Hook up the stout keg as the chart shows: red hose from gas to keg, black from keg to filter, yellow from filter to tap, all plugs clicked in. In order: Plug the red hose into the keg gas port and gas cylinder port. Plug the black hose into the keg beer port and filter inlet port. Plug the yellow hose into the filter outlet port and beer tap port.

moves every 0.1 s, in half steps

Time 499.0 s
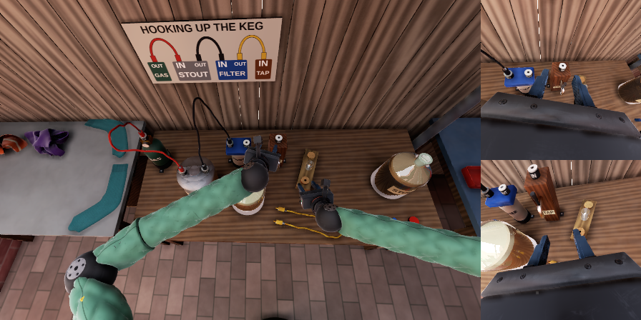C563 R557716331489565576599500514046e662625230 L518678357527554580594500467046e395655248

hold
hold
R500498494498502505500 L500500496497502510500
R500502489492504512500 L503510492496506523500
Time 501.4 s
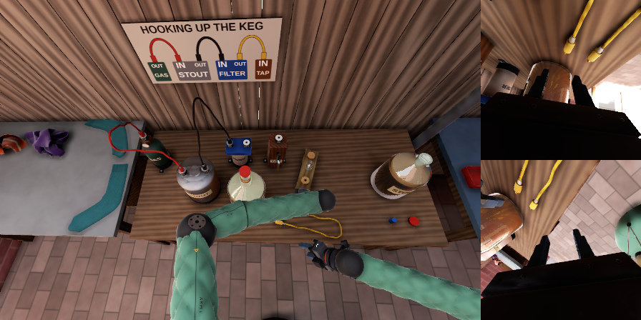C563 R554751271453585526558551436046e685663201 L538756321440578515480504402046e459667275

R500502496 L499508496493504505500
hold
L501496497500500500500
hold
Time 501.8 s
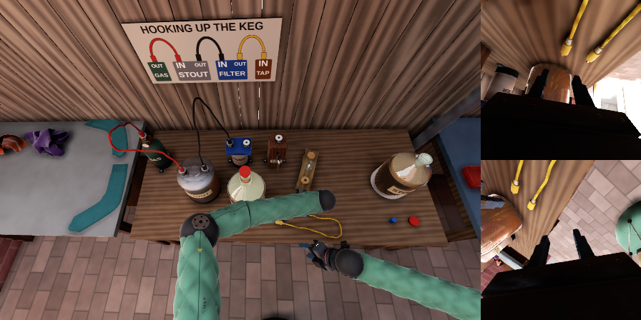C563 R554752270453585525556550435046e685664201 L538757321438578514479500402046e460668275

L499500498
L497516499
L495534498500502500500
L494550496
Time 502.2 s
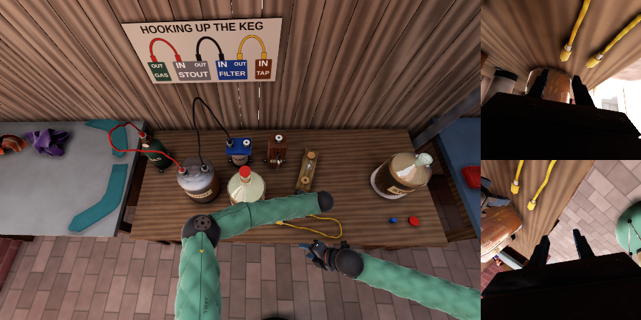C563 R554752270453585525556550435046e685664201 L538762321438578514478500402046e461670274

L496558495
L499552496
L499540498
L499528498
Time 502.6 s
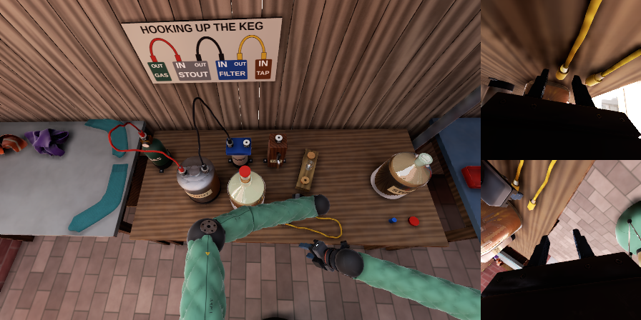C563 R554752270453585525556550435046e685664201 L537775321438577514478500402046e464675272

L499514498499502498460
L501502497499500498460
L501498497502500499460
hold
